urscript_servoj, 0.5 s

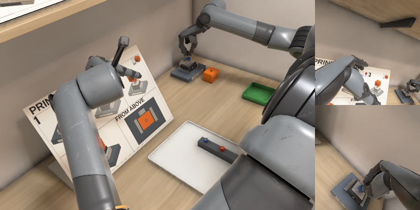R joints 24 36 -8 81 39 -63 -1, 664 -374 108, 0 0 -100, 99 16 0, 3, tips 17 37 123, 24 57 125, 6 56 125, -13 42 57. L joints 12 51 -9 114 -112 44 -126, 557 107 308, 16 -81 -56, -99 -16 -5, 96, tips 17 13 122, 29 -106 123, 6 -107 125, -18 -107 121. Torso joints 721. Base. Camera 56 504 684, 53 -57 -63, -77 -63 -7
servoj([0.4132, 0.6271, -0.1428, 1.4161, 0.6802, -1.1064, -0.0183]) # right
rq_move(247) # right
set_thumb([0.017, 0.037, 0.123]) # right
set_index([0.024, 0.057, 0.125]) # right
set_middle([0.006, 0.056, 0.125]) # right
set_ring([-0.013, 0.042, 0.057]) # right
servoj([0.2161, 0.8976, -0.1500, 1.9812, -1.9498, 0.7728, -2.2073]) # left
rq_move(0) # left
set_thumb([0.017, 0.013, 0.122]) # left
set_index([0.029, -0.106, 0.123]) # left
set_middle([0.006, -0.107, 0.125]) # left
set_ring([-0.018, -0.107, 0.121]) # left
set_torso([0.721])
set_base([0.000, 0.000, 0.0000])

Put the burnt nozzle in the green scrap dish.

servoj([0.4285, 0.6540, -0.1338, 1.4216, 0.7606, -1.1333, -0.1073]) # right
rq_move(255) # right
set_thumb([0.017, 0.053, 0.117]) # right
set_index([0.023, 0.046, 0.120]) # right
set_middle([0.006, 0.046, 0.120]) # right
set_ring([-0.013, 0.043, 0.056]) # right
servoj([0.2171, 0.8971, -0.1507, 1.9809, -1.9508, 0.7733, -2.2065]) # left
set_base([0.000, 0.000, -0.0003])
